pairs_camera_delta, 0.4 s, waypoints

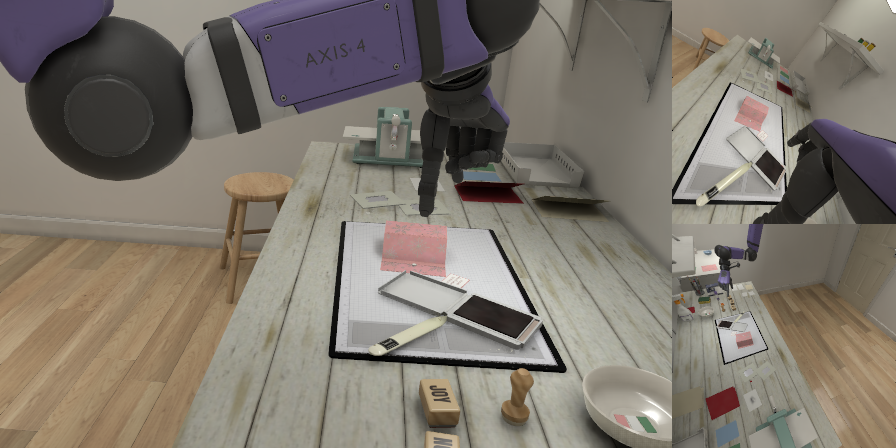R 122 -40 631, -4 92 39, 47 -32 82, 65, tips 15 -10 122, 16 103 119, 6 36 87, -9 32 78, -18 32 71. Base. Camera 434, 4 -92 -39

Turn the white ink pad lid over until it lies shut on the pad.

position x=-1 y=+0 z=+1 rotation rx=+0.1 ry=-0.1 rz=+0.1 grip=+1 thumb thumb_x=+0 thumb_y=+0 thumb_z=+0 index index_x=+0 index_y=+0 index_z=+0 middle middle_x=+0 middle_y=+0 middle_z=+0 ring ring_x=+0 ring_y=+0 ring_z=+0 little little_x=+1 little_y=+0 little_z=+0 | base forward=-7 left=-3 turn_left=+0.9
